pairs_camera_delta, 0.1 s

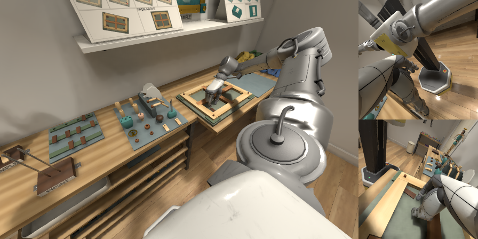R 210 -96 743, 9 79 61, -85 38 -37, 13, tips 15 30 134, 17 72 136, 7 47 80, -11 43 71. L -440 272 129, 0 69 72, -99 -9 8, 104, tips 9 10 133, 25 -112 135, 6 -113 135, -11 -113 131. Base. Head -38 46. Camera 501, 0 -69 -72

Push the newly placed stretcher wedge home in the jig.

R: position x=+2 y=+4 z=-3 rotation rx=-0.5 ry=-0.6 rz=+0.6 grip=+1 thumb thumb_x=+0 thumb_y=+0 thumb_z=+0 index index_x=+0 index_y=+0 index_z=+0 middle middle_x=+0 middle_y=+0 middle_z=+0 ring ring_x=+0 ring_y=+0 ring_z=+0 | L: position x=+0 y=+0 z=+0 | base forward=+0 left=+0 turn_left=+0.0
